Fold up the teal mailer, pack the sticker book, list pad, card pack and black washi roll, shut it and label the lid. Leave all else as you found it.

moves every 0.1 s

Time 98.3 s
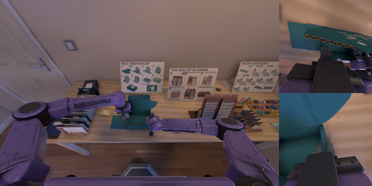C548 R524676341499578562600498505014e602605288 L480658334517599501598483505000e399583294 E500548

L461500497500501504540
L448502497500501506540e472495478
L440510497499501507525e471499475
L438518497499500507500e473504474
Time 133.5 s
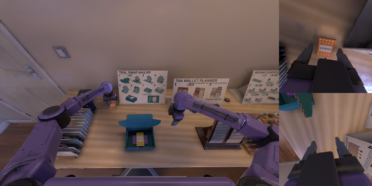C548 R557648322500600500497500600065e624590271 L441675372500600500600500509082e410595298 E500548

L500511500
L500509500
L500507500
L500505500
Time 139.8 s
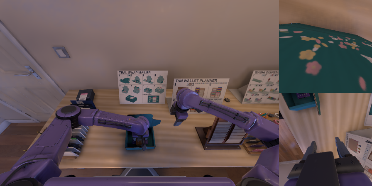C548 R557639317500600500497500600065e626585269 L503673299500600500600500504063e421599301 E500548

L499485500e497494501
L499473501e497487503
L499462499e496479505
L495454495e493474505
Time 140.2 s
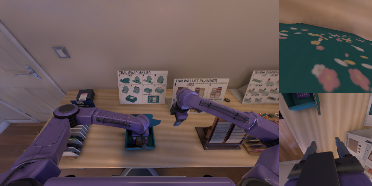C548 R557639317500600500497500600065e626585269 L503667299500600500600500504063e420596301 E500548

L490451490e488470504
L483458484e481474500
L478469479
L476480478
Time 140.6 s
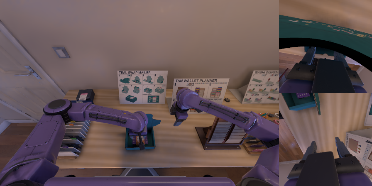C548 R557639317500600500497500600065e626585269 L499653296500600500600500504063e415588302 E500548

L478486480
L483484488
L488479496
L491468504e491479498
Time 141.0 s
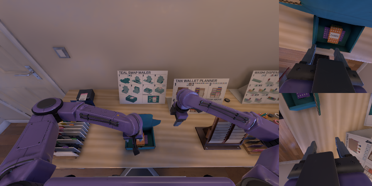C548 R557639317500600500497500600065e626585269 L493648291500600500600500504063e410584300 E500548

L491457509e490473497
Re500501500 L489445515e486467495
L485436520e483462491
L480433527e479462487
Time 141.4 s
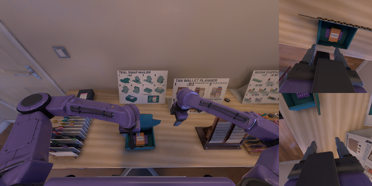C548 R557638317500600500497500600065e626585269 L490633295500600500600500504063e406574299 E500548

L475434534e476464483
L471440540e477471482
L468447543e479477482
L470456540e482482484
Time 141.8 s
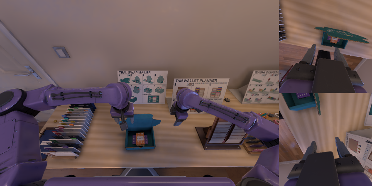C548 R557638317500600500497500600065e626585269 L482615306500600500600500504063e399565294 E500548

L473464536e488487488
L478471529e491491491
L482477524
L486482519
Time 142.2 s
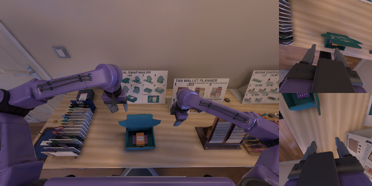C548 R557638317500600500497500600065e626585269 L475604315500600500600500503063e395561290 E500548

L489486515
L492491510
hold
hold
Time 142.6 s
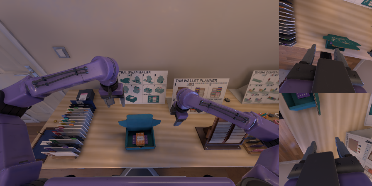C548 R557638317500600500497500600065e626585269 L472601319500600500600500504063e395560289 E500548

hold
hold
hold
hold
R500499500
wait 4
B500500497
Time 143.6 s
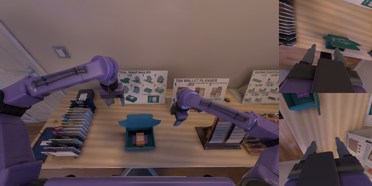C548 R557638317500600500497500600065e626585269 L472601319500600500600500504063e395560289 E500548

B499500490
B499500482
B499500475
R501500499 L502499500 B499500468
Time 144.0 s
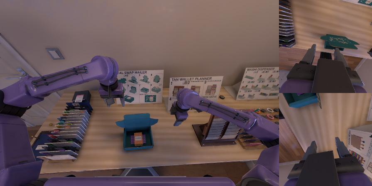C548 R557638317500600500497500600065e626585271 L472601319500600500600500504063e394560288 E500548

B498500461
R501500499 B497500454
B497500448
L501500499 B497500442
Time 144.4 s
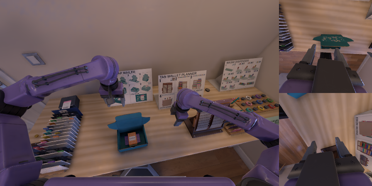C548 R557638317500600500497500600065e625585272 L472601320500600500600500504063e393560287 E500548

B496500437
L501500500500501500500 B496500432
B496500427
B496500422
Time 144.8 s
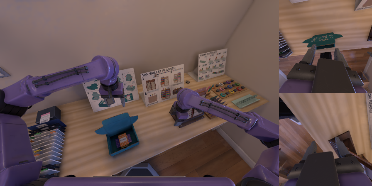C548 R557638317500600500497500600065e625585273 L472601319500600500600500503063e393560287 E500548

B495500419
R501500499 B495500416
B495500413
B495500411
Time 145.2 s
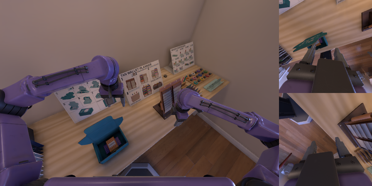C548 R557638316500600500497500600065e625585273 L472601319500600500600500503063e393560286 E500548

B495500410
B495500409
L500500500 B495500408
B495500409
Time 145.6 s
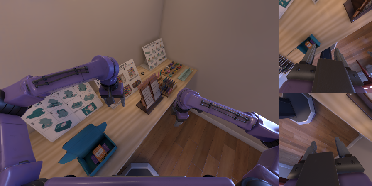C548 R557638316500600500497500600065e625585273 L472601319500600500600500503063e393560286 E500548

B495500410
B495500412
B495500414
B495500417
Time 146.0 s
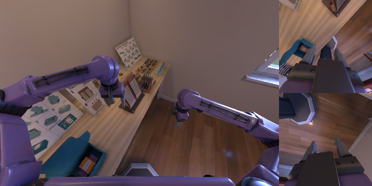C548 R557638316500600500497500600065e625585272 L472601320500600500600500503063e393560287 E500548

B495500420
B496500425
B496500429
B496500435
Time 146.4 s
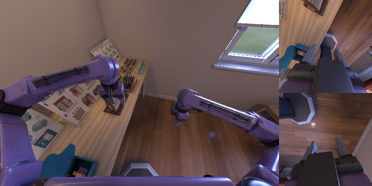C548 R557638316500600500497500600065e625585272 L472601320500600500600500503063e393560287 E500548

B496500440
R499499500 B497500446
L499500499 B497500452
B497500459
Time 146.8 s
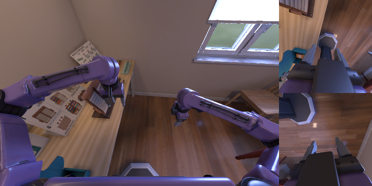C548 R557638316500600500497500600065e625585271 L472601320500600500600500503063e394560288 E500548

B498500466
R499500500 B499500473
L499500500 B499500480
R499500501 B499500488
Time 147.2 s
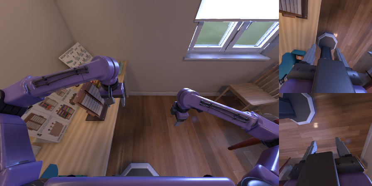C548 R557638317500600500497500600065e626585270 L472601319500600500600500503063e394560289 E500548

L498500500500499500500
B504500499
R499500500 B512500501
B521500501
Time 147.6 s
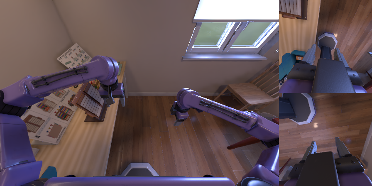C548 R557638317500600501497499600065e626585270 L472601320500600500600500504063e395560290 E500548

B530500502
B539500502
B547500503
B554500502
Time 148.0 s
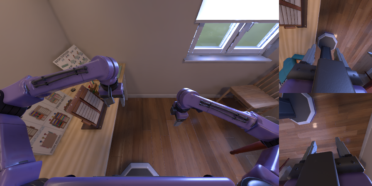C548 R557638317500600500497500600065e626585267 L472601320500600500600500504063e395560287 E500548

B559500502
B565500501
B569500501
B573500501
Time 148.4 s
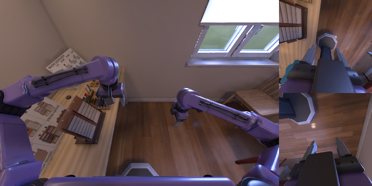C548 R557638317500600500497500600065e626585266 L472601320500600500600500504063e395560286 E500548

B574500501
L500500500 B575500501
B575500500
B574500500
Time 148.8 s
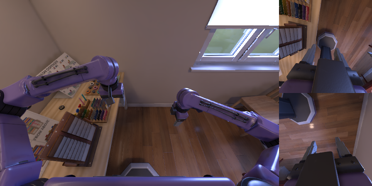C548 R557638317500600500497500600065e626585265 L472601319500600500600500504063e395560285 E500548

B572500500
B568500501
B563500500
B557500500
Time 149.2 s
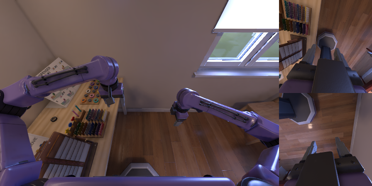C548 R557638316500600500497500600065e626585266 L472601319500600500600500504063e395560286 E500548

B551500500
B544500501
B536500500
B528500500
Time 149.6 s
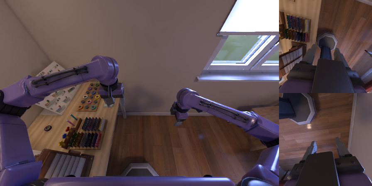C548 R557638316500600500497500600065e626585267 L472601319500600500600500504063e395560287 E500548

B519500500
B509500500
hold
hold
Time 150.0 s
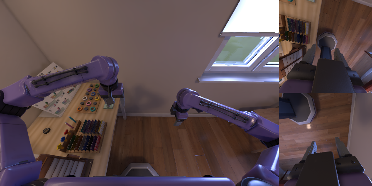C548 R557638317500600500497500600065e626585269 L472601319500600500600500504063e395560289 E500548

hold
hold
hold
hold
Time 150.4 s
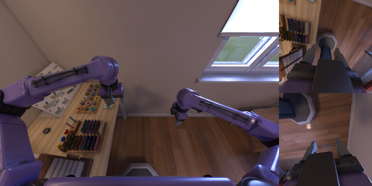C548 R557638317500600500497500600065e626585269 L472601319500600500600500504063e395560289 E500548

hold
hold
hold
hold
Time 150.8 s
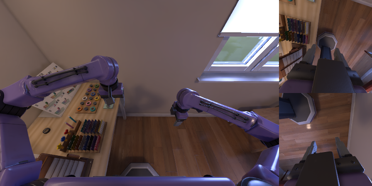C548 R557638317500600500497500600065e626585269 L472601319500600500600500504063e395560289 E500548

L490503500500500500506
L479505499
L462510499
L447513498e465516467
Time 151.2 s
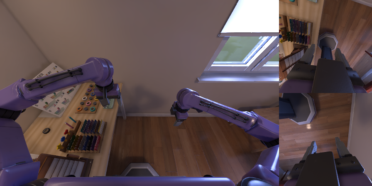C548 R557638317500600500497500600065e626585269 L465602319500600500600500504069e391561286 E500548

L432517499e458523456
L422520498e456526446
L415522498
L412523497
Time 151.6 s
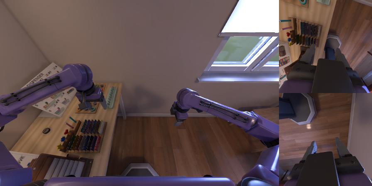C548 R557638317500600500497500600065e626585269 L443608319501600500600499504069e378568272 E500548

L410523497
L410523498
L410523498
L409523498
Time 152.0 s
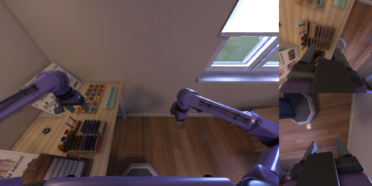C548 R557638317500600500497500600065e626585269 L416615319501600500600499504069e369573252 E500548

L409523498
L409524497
L409524497
L409524498
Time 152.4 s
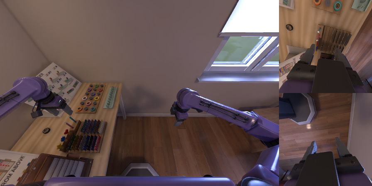C548 R557638317500600500497500600065e626585269 L389622318501600500600499504069e367575238 E500548

L410525498
L411529498
L414535498
L417542498
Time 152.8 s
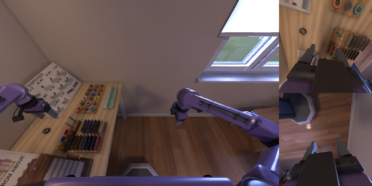C548 R557638317500600500497500600065e626585269 L362631318501600499600499504069e367576234 E500548

L421550499
L425555499
L431555499
L438553499
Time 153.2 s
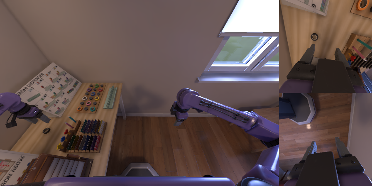C548 R557638317500600500497500600065e626585269 L340647317501600499600499504069e368576239 E500548

L451547500
L464543500
L478537501
L488532501
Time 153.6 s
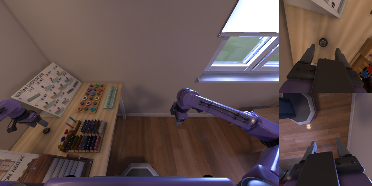C548 R557638317500600500497500600065e626585269 L329660317501600499600499504069e369578247 E500548

L495526501
L499521501
L500513501
hold
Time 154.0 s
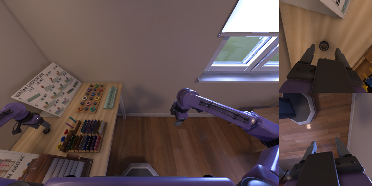C548 R557638317500600500497500600065e626585269 L329667317500600500600500504069e369580251 E500548

hold
L500501500
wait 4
L501500500
hold
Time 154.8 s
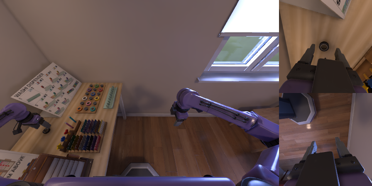C548 R557638317500600500497500600065e626585269 L329667317500600500600500504069e369580251 E500548

hold
hold
L499505497
L498512494
L497517491
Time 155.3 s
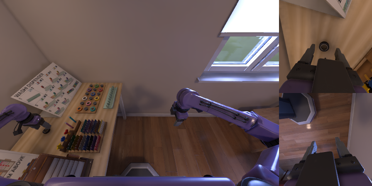C548 R557638317500600500497500600065e626585269 L328669316500600500600500504069e369580251 E500548

L497520492
L498518494
L499517496
L500514498
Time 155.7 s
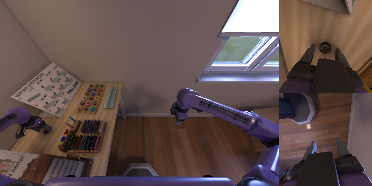C548 R557638317500600500497500600065e626585269 L328675314500600500600500504069e370581252 E500548

L500511499
L500509500
L500507500
L500505500
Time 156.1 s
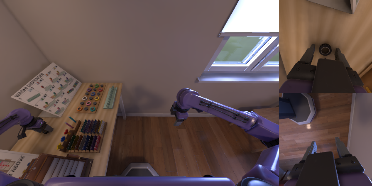C548 R557638317500600500497500600065e626585269 L328677314500600500600500504069e370582254 E500548

L500503500500500500469
hold
hold
hold
L500498500500500500495
